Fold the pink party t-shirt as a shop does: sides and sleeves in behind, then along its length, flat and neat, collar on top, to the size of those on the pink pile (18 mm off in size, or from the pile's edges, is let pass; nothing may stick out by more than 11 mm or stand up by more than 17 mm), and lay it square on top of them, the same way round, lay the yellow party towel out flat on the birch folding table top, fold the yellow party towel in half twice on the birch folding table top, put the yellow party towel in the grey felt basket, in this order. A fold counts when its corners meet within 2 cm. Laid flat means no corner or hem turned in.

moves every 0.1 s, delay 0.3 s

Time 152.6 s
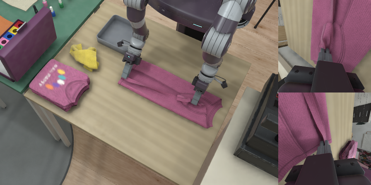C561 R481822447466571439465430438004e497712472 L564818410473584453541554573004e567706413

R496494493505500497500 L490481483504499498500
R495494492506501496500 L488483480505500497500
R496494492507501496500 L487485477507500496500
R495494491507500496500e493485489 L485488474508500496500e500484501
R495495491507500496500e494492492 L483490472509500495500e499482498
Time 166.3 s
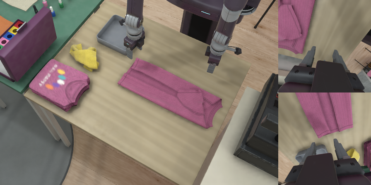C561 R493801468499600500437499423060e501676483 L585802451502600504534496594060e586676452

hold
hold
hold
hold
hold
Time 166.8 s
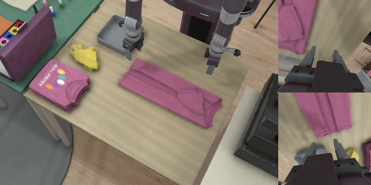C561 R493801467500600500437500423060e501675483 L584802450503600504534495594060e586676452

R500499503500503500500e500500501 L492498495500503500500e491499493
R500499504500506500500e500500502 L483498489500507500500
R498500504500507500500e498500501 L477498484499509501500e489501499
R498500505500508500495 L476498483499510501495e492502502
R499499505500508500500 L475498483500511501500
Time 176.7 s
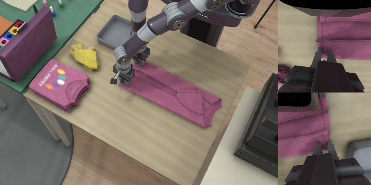C561 R499825470500600500413500550022e501697474 L481824441499600500577500436022e535726459

R504502499500499500494 L505503499500500499494
R504502499500500500494 L506502498500500499494
R504501499500500500500
R503502500 L504503499
hold
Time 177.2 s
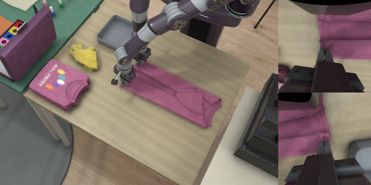C561 R501825470500600500413500549006e502697473 L482824440499600500577500436008e535725459

hold
hold
hold
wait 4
Le493490497
R502501500 L504502500
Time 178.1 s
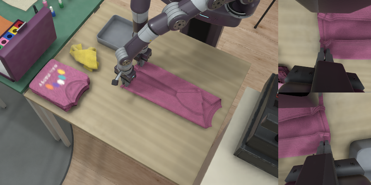C561 R501825469500600500413500549006e503697473 L483824440500600500577500436008e535725458

R504497499 L506498498
R507492497 L509493496
R509488496 L510488495499499500500e493471493
R510485496 L511484495e488463491
R510484495 L512483495500498499500
R511484495 L512484494
R512484494 L513484494500499499500
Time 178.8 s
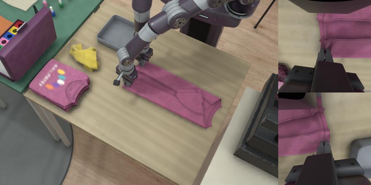C561 R503823468500600500413500549005e505695473 L485822438500600500578500437008e534718457

R513483494 L514482493500499500500
R515481493 L515481492500498500500
R516481493e515484508 L516480492500497500500
R518480492 L517479491
R519479491 L519478490500498499500
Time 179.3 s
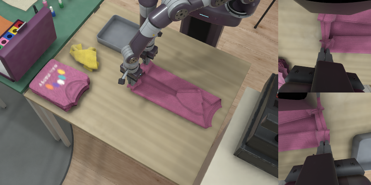C561 R509814465500600500413500549005e511686472 L491813435500600500579500439007e534704453

R520478489 L519477489500497499500
R521478489 L521478489500497499500
R522478489 L522478489500497499500
R523478488 L522478488500497500500
R524479488 L523479487500497500500
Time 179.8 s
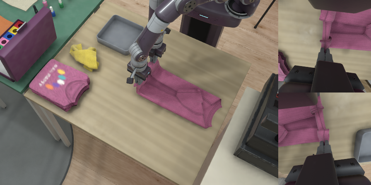C561 R517804460500600499413500549005e520677476 L500802430500600500582500443006e539691450

R524479487 L524479487500497499500
R525479487 L525478486500497499500
R526479487 L526478486500496499500
R527479486 L527479485500496500500
R527481485 L527481485500496500500
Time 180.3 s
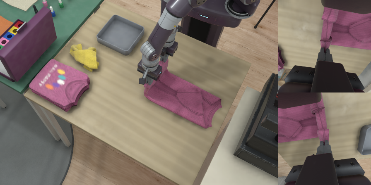C561 R529793453500600499413500549005e528669479 L511791423500600500585500447006e547679446

R527485485 L527485485500496499500
R527490485 L526490485500496499500
R526498486500499499500 L526498485500496499500
R525505487 L525504486499496499500
R524510487 L524510487499496500500
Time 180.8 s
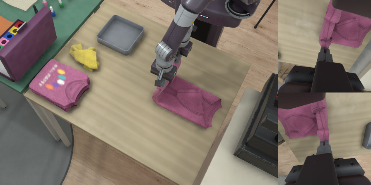C561 R543783445500600500413500550005e536665481 L525782415500600500588500453006e557669442

R524514487 L524514487500496500500
R524518487 L524518487500496500500
R523520487 L523520487499496499500
R522520488 L522519488499497500500
R521519488 L521519489499497500500
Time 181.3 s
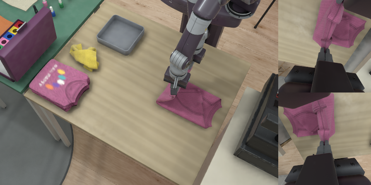C561 R556786438500600500413500549005e544671477 L538785407500600500591500459006e563669436

R521519489 L521519489499497500500
R521519489 L520518490
R520520489 L519518490500498500500
R519520490 L519519490
R517519490 L518519490499498499500
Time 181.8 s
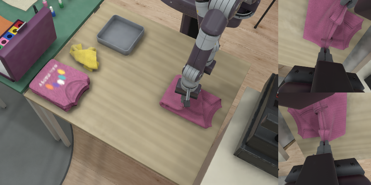C561 R568797431500600500413500549005e551683471 L550796401500600500594500465006e568677428

R517519490 L517518491
R516518492 L516517492499498500500
R515517492 L515516492
R514515492 L514514492
R513513493 L513512493499499500500
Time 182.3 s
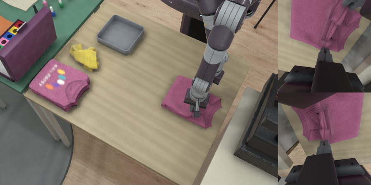C561 R578807425500600500413500549005e558697467 L560806395501600500595499468006e573685421

R511511495 L510510495
R509509496 L508508496499499499500
R507508496 L508507497
R508508496 L509508497
R509507496 L509508496
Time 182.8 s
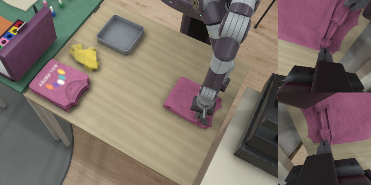C561 R585815421500600500413500549005e561709466 L567814390500600500595500470006e578692416

R509507496 L508507496500500499500
R506505497 L506505497
R503503499
hold
hold
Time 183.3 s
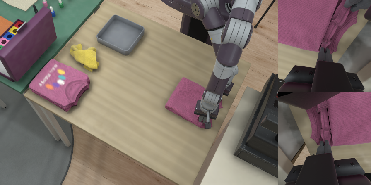C561 R589819418500600500413500549005e563717466 L572818388501600500595498470006e580697414

L500499501
hold
hold
R499499502
hold
hold
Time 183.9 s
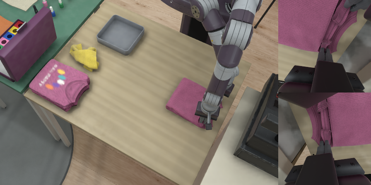C561 R590820417500600500413500549005e564719466 L572819388502600500595498470006e581698414

hold
R499499500501500500500
R498500499
R498500499
R499500500500500500515 L499500501499500500514
hold
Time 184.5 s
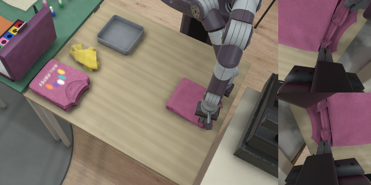C561 R590820418500600500413500549005e563719466 L572819388502600500595498470006e581697414

hold
R499499501 L500499501
R499499501500500500520 L500499501500500500520
R500499501
R501498501499500500522 L501498500500500500522
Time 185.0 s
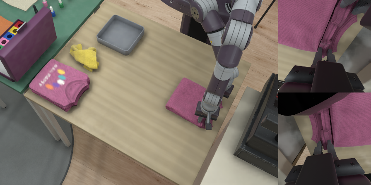C561 R590821417500600501413500549020e563721465 L572819388502600499595498470020e581698414

hold
R500498501 L501497501
R500498501
hold
hold
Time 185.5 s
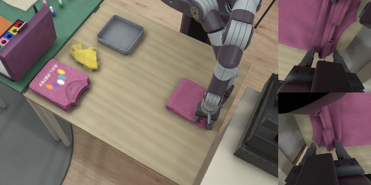C561 R590821417500600500413500549062e563720465 L573819387502600499595498470062e581698414

hold
hold
hold
L498499501
L498499502
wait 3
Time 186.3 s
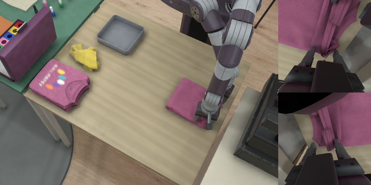C561 R590820416500600500413500549062e563720465 L572819387502600499595498470062e581697414

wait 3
R499494502500500500495 L498493499500499500495
R499488504500500500490 L498488500500499500490
R497486505 L498486503500498500500
R496488506500501500488 L498489504500498501488
R494493507 L496493503500498501500
R493496507500500499485 L495496503500499500485
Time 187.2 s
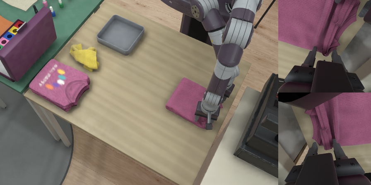C561 R590818417500600500413500549052e563718465 L572817387502600499596498471052e581695414

R489499508 L492498505500499499500
R485500509499500498484 L488499508499499499484
R483500511499500498500 L485500510499499498500
R482500511499500498491 L485501510499500498491
R485502509499500498500 L488503509499500498500
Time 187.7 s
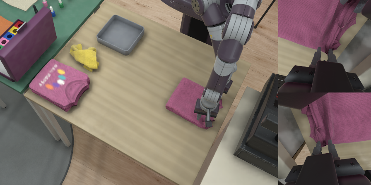C561 R587815420501600500413501549025e562710466 L570814389501600499596498473025e579692415

R489504506499500498500 L491504508498499498500
R493508504499500499500 L494508506
R495512504499500499500 L495511505499500499500
R497511503499500498500 L497511504499500498500
R499507501498500498500 L499507503
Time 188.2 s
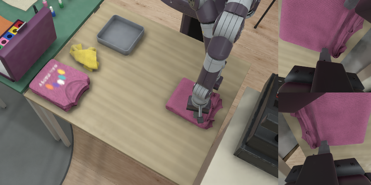C561 R579817424505600498413506549000e557705466 L563815393505600497597494475000e573694418

R503503500 L502503501499500499500
R507501498 L505500498499499499500
R510499495500500499500 L509499496
R512499494 L511499494499499500500
R514499494 L512499494499499500500
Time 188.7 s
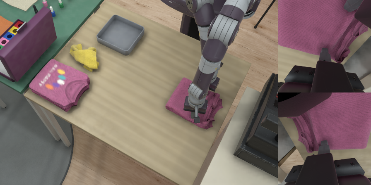C561 R578821424508600496413509549000e556708465 L562820394508600496597492475000e570698419

R514499493499500499500 L513499494499498499500
R513499493 L512499494
R512500494 L511499494
R511500495 L510499495
R511499495499500499500 L511500495499499499500
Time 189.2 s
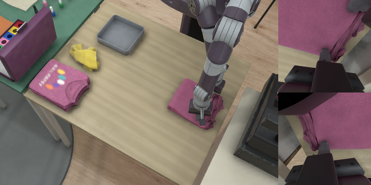C561 R584822421508600496413509549000e559712465 L568820390508600495597491478000e574698417

R510499495 L511500495
R510500496 L510500496
R510500496 L510500496
R510500496499500499500 L511500495500499499500
R510500495 L511500495
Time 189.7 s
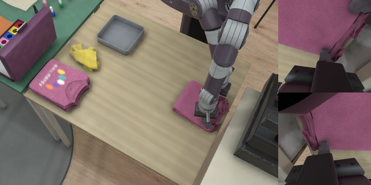C561 R590822417509599495414510549000e561716465 L574820387509599494597489479000e578699415

R509500496 L510500495
R506499498 L506499497
R502499500
hold
hold
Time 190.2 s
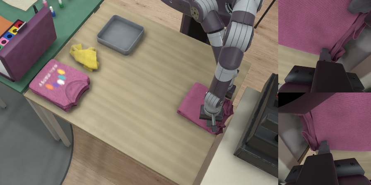C561 R596822414510599495414511549000e563722466 L580821384510599495597489480000e582700413

L500499501
hold
hold
R499493501 L500492502
R499486502 L499486502500500501500
R499481502501500501500 L498482501
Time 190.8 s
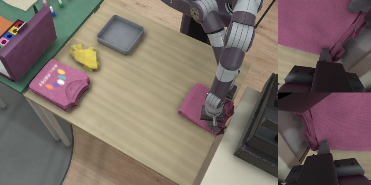C561 R596822414510599494414512549000e563722466 L580821383510599494597489480000e583700413

R498481503 L499482502500500501500
R497482502501500502500 L498483503501501501500
R496484503501500502514 L496484503501501502514
R492485505501500502509 L491485505501502502509
R486486509501500501506 L485486507501504501515
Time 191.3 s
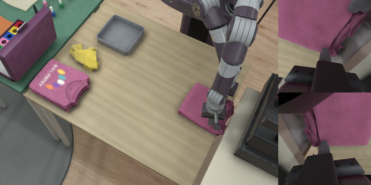C561 R596815414509599495414510549000e563716466 L580814384509599494597490480000e583694414

R480488513501500501500 L478489512501505501500
R475490516501500502510 L472490515501504501507
R473493517 L471493516502504501500
R473496516501500501506 L472496515503505501506
R475499515501500501500 L474499515503505500500
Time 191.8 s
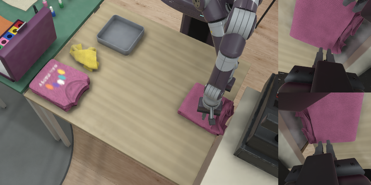C561 R589809418507600497413508549023e562705466 L572807387506600496596493474023e581687417

R476500514500500501506 L475500514503505499505
R477501514 L477501514504505498500
R478502514 L478502513504504498500
R479504513 L479503512503504499500
R480504512500500501508 L480504512503504499509
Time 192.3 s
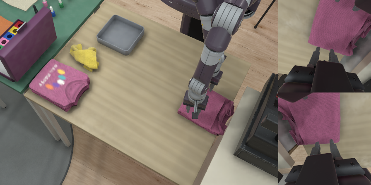C561 R576808425505600497413506549034e556695467 L558806394507600500594494465034e571686421

R481505512 L482504511503504499500
R485504510 L485504509502503500500
R491503507 L491503506
hold
L500499501500500500500
